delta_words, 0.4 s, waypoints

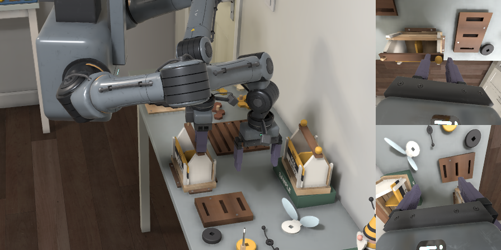R 204 992 1383, 0 100 0, -97 0 -24, 94. L 56 1003 1491, -1 100 0, 7 0 -100, 40. Base. Camera 1165, 1 53 85, 100 -2 0

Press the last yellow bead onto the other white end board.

R right 0 L right 4 up 21 away 64 ccw 2
